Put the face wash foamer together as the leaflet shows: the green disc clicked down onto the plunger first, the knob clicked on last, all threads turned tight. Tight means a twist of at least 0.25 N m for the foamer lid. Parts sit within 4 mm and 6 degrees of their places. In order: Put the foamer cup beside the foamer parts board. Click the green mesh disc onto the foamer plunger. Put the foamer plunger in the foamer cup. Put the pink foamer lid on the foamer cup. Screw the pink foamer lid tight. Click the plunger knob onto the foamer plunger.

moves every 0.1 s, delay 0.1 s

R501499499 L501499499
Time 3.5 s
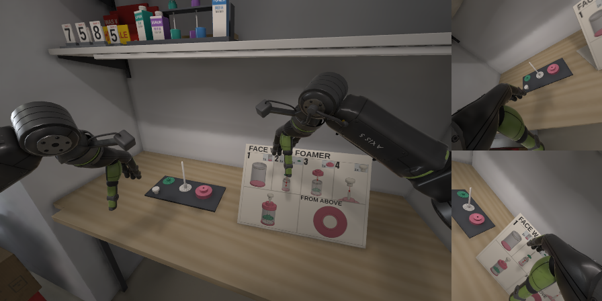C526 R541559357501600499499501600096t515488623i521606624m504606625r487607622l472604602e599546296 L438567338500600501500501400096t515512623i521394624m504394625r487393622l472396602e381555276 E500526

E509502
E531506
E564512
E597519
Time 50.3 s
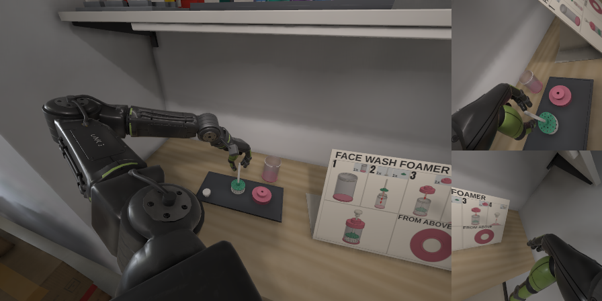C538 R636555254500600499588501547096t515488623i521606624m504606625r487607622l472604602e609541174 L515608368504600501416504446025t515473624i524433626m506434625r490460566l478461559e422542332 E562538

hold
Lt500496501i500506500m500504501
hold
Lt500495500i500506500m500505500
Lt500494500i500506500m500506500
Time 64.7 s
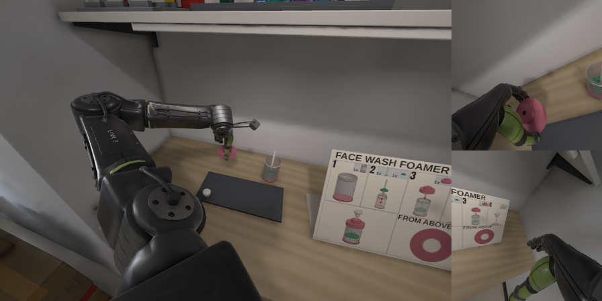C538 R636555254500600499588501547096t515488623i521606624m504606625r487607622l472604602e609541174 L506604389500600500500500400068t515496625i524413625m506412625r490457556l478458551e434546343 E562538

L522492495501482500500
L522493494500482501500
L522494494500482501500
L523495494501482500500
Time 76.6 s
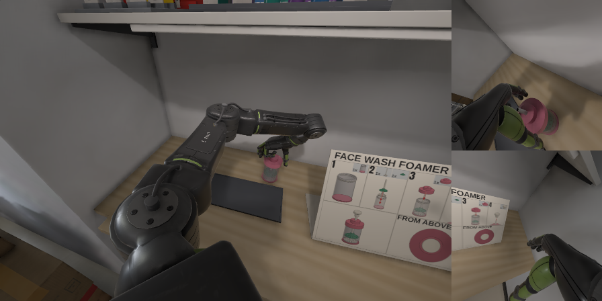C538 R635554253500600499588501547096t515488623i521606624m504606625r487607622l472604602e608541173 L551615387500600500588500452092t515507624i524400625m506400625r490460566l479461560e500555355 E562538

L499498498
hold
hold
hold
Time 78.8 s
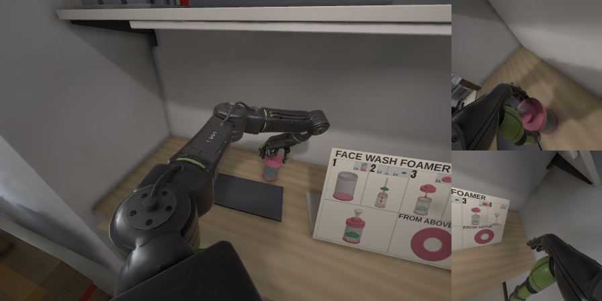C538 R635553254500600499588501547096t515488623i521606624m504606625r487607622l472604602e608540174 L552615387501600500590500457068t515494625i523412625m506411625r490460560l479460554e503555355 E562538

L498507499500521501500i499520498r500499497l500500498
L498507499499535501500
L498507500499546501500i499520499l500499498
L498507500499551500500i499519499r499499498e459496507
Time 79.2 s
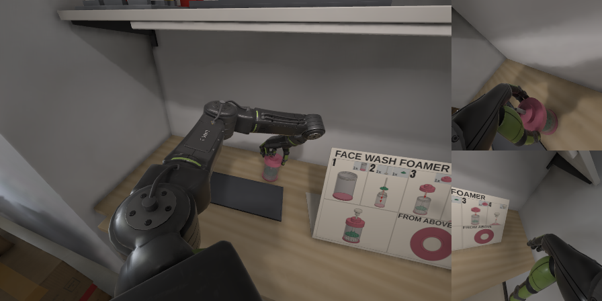C538 R636553254500600499588501547096t515488623i521606624m504606625r487607622l472604602e609540175 L552615388501600500561500420068t515495625i523412625m506412625r491459558l479460552e492554357 E562538

L498507500499551500500e457496504
L498507500500551500500e456500501
L498507500500551500500r500498499l500499500e456502499
L498507500500551500500e458503497
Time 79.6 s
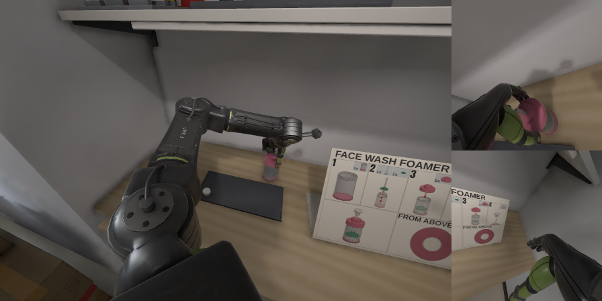C538 R636554254500600499588501547096t515488623i521606624m504606625r487607622l472604602e609540175 L553615388501600500490500401068t515495624i524413625m506412625r490458556l478459551e473553358 E562538

L498507500500551500500e462503495
L498507500500546500500e471503495
L498507500500542500500e479502496
L498507500500539500500e486502497
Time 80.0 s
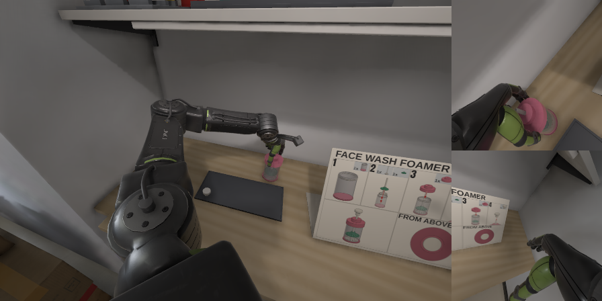C538 R636553254500600499588501547096t515488623i521606624m504606625r487607622l472604602e609540175 L553615388500600499429500430068t515496624i524413625m506413625r490457556l478458551e461553356 E562538

L498507500500536500500e494501499
L498507500500534500500
L498507500500534500500
L498507501500535500500
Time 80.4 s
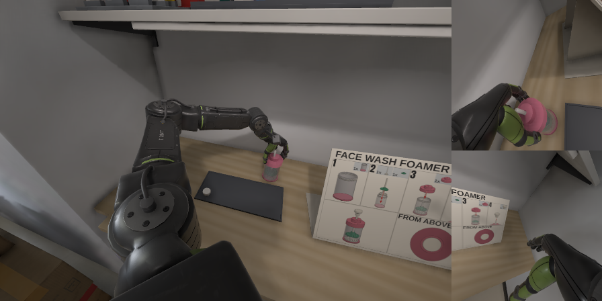C538 R636554254500600499588501547096t515488623i521606624m504606625r487607622l472604602e609540175 L553615388500600500403500475068t516496624i524413625m506413625r490457556l478458551e460554356 E562538

L499506501500535500500
L499506500500539499500
L499506500500545499500
L499506500500544499500
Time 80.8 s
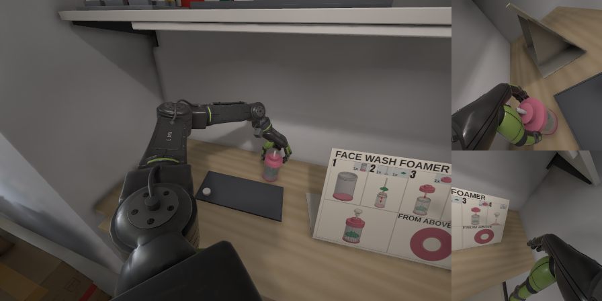C538 R636554254500600499588501547096t515488623i521606624m504606625r487607622l472604602e609540175 L553616388500600500405500532068t517496624i524413625m506413625r490457556l478458551e470556358 E562538

L500506500499535499500
L500504499499523500500t499462494
L499500499500511500500
L499499500
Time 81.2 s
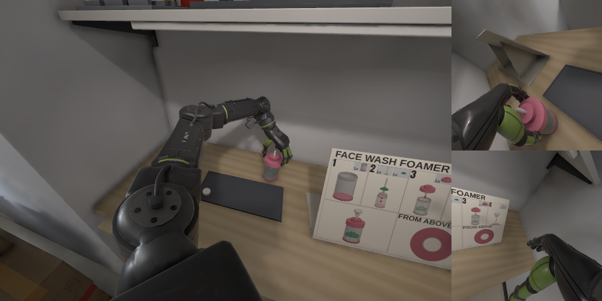C538 R636554254500600499588501547096t515488623i521606624m504606625r487607622l472604602e609540174 L552616388499600500423500563068t517496624i524413625m506413625r490457556l478458551e480558358 E562538

L499499499
hold
hold
hold
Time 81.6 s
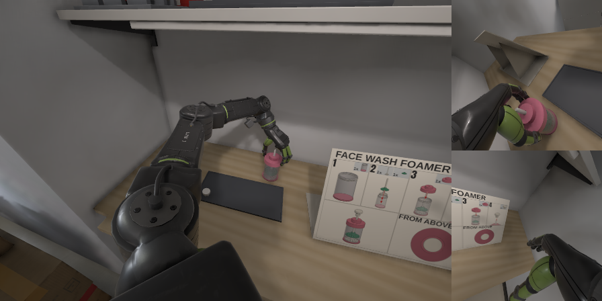C538 R635554254500600499588501547096t515488623i521606624m504606625r487607622l472604602e609540174 L552615387500600500423500564068t515496624i524413625m506412625r490457556l478458551e480558358 E562538

L500498498t500480499i499509500m500509499
Lt501500500i500500501m500501500
L500497499t500502500i500498500m500498500
L500497499500498499500t500504500i500496500m500496500
L499497498500489500500t500509500i500490500m500490500r500501502l500501501
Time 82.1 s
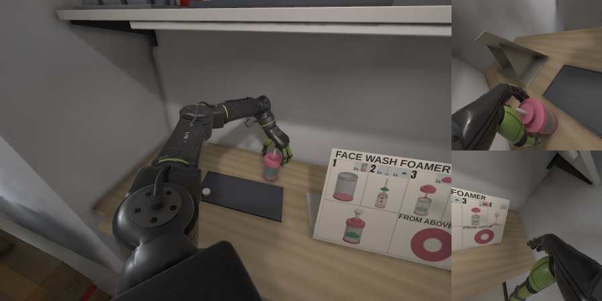C538 R635554253500600499588501547096t515488623i521606624m504606625r487607622l472604602e609540174 L552615387500600499422500563074t516499624i524410625m507410626r490457556l478458551e479558358 E562538

L498498498500479500500t500510500i500489500m500488500r500504504l500500503
L498498499500467500500t500506500m500492500r500501505l500501503
L498499499500457501500t500501500i500498500m500498500r500501503l501502506
L499499498500457500500t500498500r500499505
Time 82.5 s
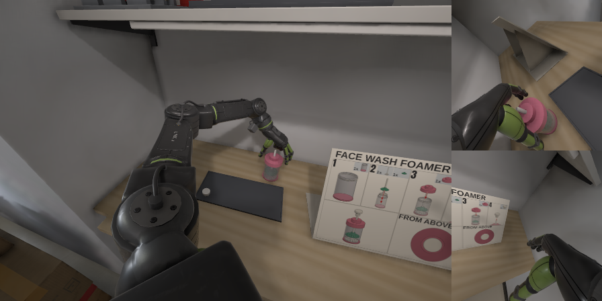C538 R635554253500600499588501547096t515488623i521606624m504606625r487607622l472604602e609540173 L552615387499600499402499521094t515508624i524399625m507399626r490459560l478460555e466556356 E562538

L500498498501461499500l500500503
L500498498501464500500l500500502
L500499498500465500500r500500502
L500499498500465500500
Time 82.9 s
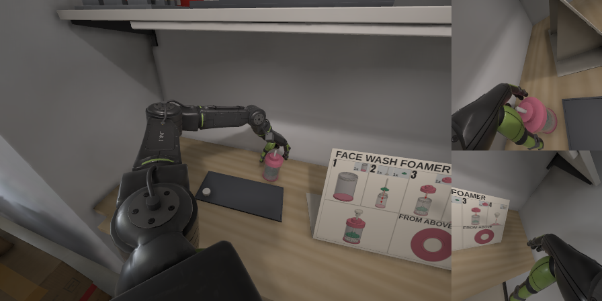C538 R636554253500600499588501547096t515488623i521606624m504606625r487607622l472604602e609540174 L552615387500600500406500466092t516506624i524400626m507400626r490459564l478461559e458555355 E562538

L499499499500464500500r500501501
Re500500502 L499498499500462500500r500501501e509496502
L500498499500461501500
L500498499501457501500
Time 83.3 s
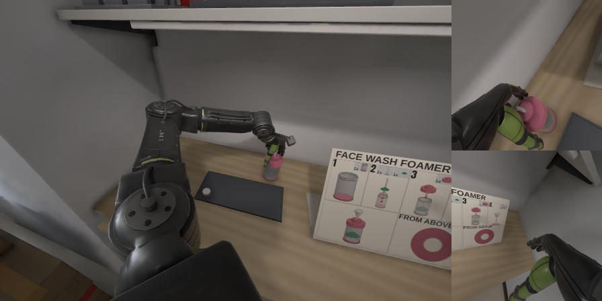C538 R636554254500600499588501547096t515488623i521606624m504606625r487607622l472604602e609540174 L552615387500600499438499421092t516506624i524400626m507400626r490460566l478461559e461554356 E562538

L499499498501452501500
L500499499501450501500
L500499499500450501500e546499504
L499499498500450501500
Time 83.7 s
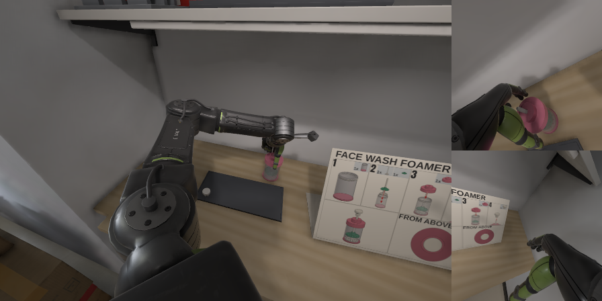C538 R636554254500600499588501547096t515488623i521606624m504606625r487607622l472604602e609540174 L552615387501600499506499400092t516506624i524400626m507400626r490460566l478461559e476554358 E562538

L499498498500449501500
L499499497500449502500e550503496
L500498497500450502500
L500497497500457501500
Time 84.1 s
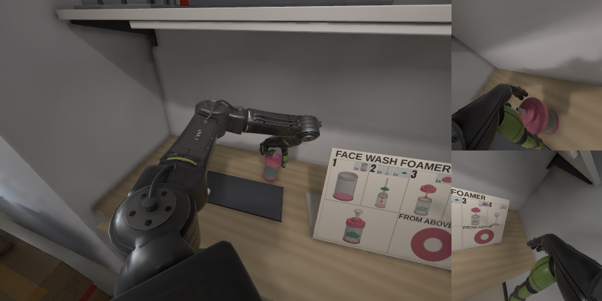C538 R635553253500600499588501547096t515488623i521606624m504606625r487607622l472604602e608540174 L552614387501600500573500432092t516506624i524400626m507400626r490460566l478461559e495554356 E562538

L500499497499468501500
L499500498499481501500
L499499498500493500500
hold
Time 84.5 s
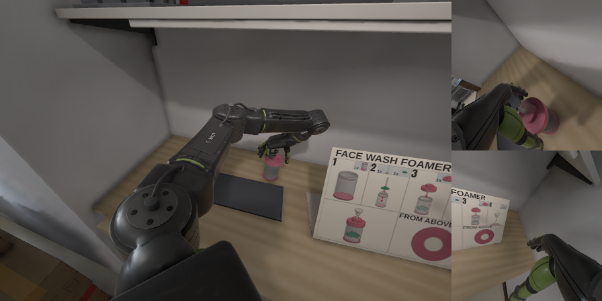C538 R635553253500600499588501547096t515488623i521606624m504606625r487607622l472604602e608540174 L552614387500600500591500458092t516506624i524400626m507400626r490460566l478461559e502556354 E562538

hold
L501498500t499497500i500502500m500501499
L502499502t499494500i500504500m500504499
L501499501i500504500m500504500
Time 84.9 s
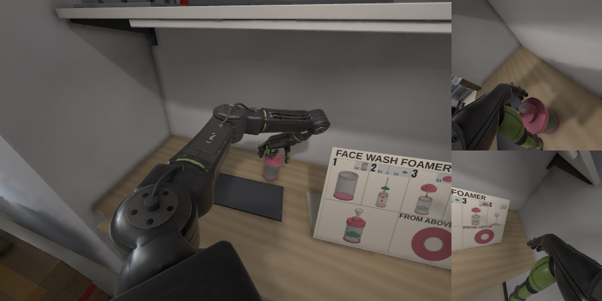C538 R635553253500600499588501547096t515488623i521606624m504606625r487607622l472604602e608540174 L552614387500600500591500458086t515503624i524402626m507402625r490460566l478461559e503556354 E562538

Lt500495500i500504500m500505500
Lt500495500i500504500m500505500
Lt500495500i500504500m500505500
Lt500495500i500504500m500505500
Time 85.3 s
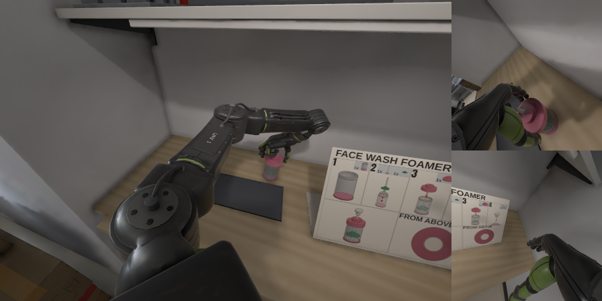C538 R635553253500600499588501547096t515488623i521606624m504606625r487607622l472604602e608540174 L552614387500600500591500458075t515497624i524407626m507408625r490460566l478461559e503556354 E562538

Lt500501500i500504500m500505500
Lt500501500i500504500m500501500
Lt500492500i500501500m500503500
Lt501473498i499508500m500510499r500500498l501500498
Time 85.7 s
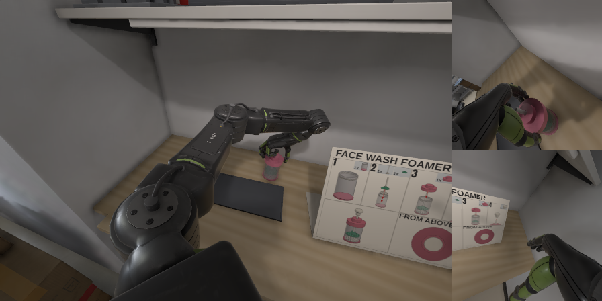C538 R635553253500600499588501547096t515488623i521606624m504606625r487607622l472604602e608540174 L552614387500600500591500458072t515498624i524410626m506410625r490460566l478461559e503556354 E562538

Lt503458493i499517499m499518497r500500497
Lt503455491i498521499m499522496l501500497
Lt504455490i498524498m499525495r500500497
L499503499m500525495r500500497l500500498
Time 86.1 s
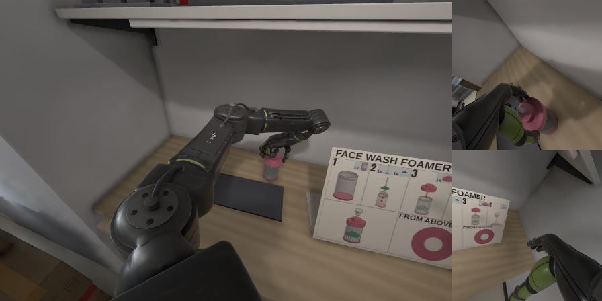C538 R635553253500600499588501547096t515488623i521606624m504606625r487607622l472604602e608540174 L552614388500600500591500458068t515493624i524410625m506411625r490460563l479461556e503556354 E562538

L499507499500501500500m500524495r500500497l500500498
L499507499500510500500r500500497l500499498
L498507499499521500500
L498507500499533500500t502454489r500499497l500499498e475495506
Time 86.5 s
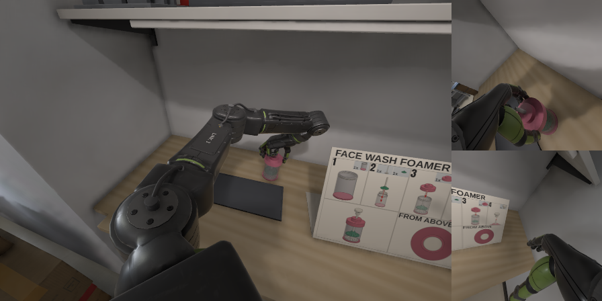C538 R635553254500600499588501547096t515488623i521606624m504606625r487607622l472604602e608540175 L552614388500600500584500445068t516494625i523411625m506411625r490460559l479460554e500556356 E562538

L498507500499543500500e467492508
L498507500499547500500
L497507500499548500500r499499499l500499498
L498507500499548500500
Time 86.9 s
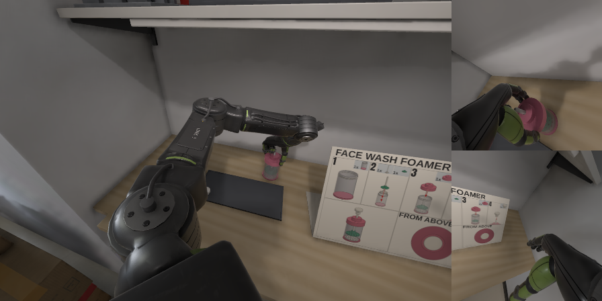C538 R636552254500600499588501547096t515488623i521606624m504606625r487607622l472604602e609540175 L553614388500600500532500405068t514494624i523412625m505412625r490459557l478459552e485553359 E562538

L498507500499548500500
L498507500498548500500i499522498m500522496r500499499e459499498
L498508501499546500500e463498496
L498511501499536500500
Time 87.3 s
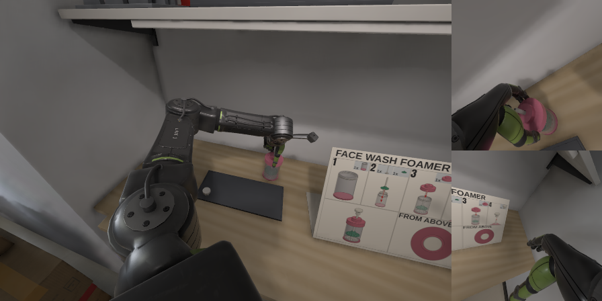C538 R636553254500600499588501547096t515488623i521606624m504606625r487607622l472604602e609540175 L553615389500600501463500407068t514494624i524412625m505412625r490458556l478458551e468554358 E562538

L498514499499525500500
L497516498499520500500
L497519499499519501500
L497520499498519502500
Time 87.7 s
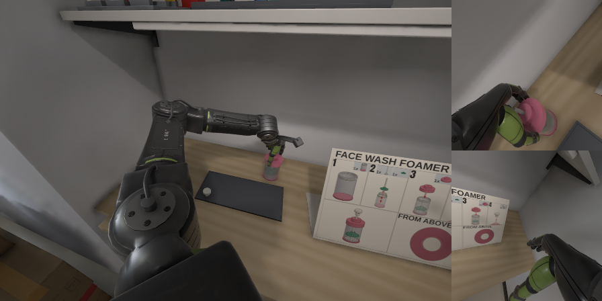C538 R636554254500600499588501547096t515488623i521606624m504606625r487607622l472604602e609541175 L554616389501600502434502425067t512495624i524413625m505412624r490458556l478458551e463554357 E562538

L497519499498519502500
L497520499498519502500
L497520500498519502500
L497520500498519502500
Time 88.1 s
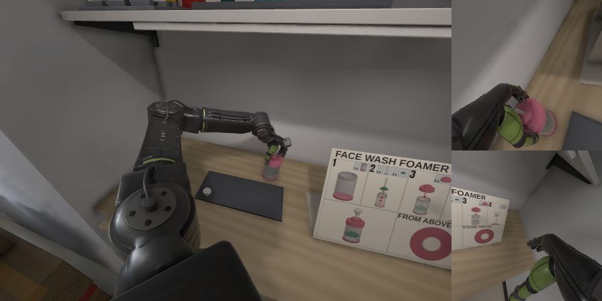C538 R636553254500600499588500547096t515488623i521606624m504606625r487607622l472604602e610540175 L554616389502600501416502446067t512495624i524413625m505413624r490458556l478458551e461554357 E562538

L497520500498519502500
L497520500499519502500
L498520500499519503500
L498520499499519503500
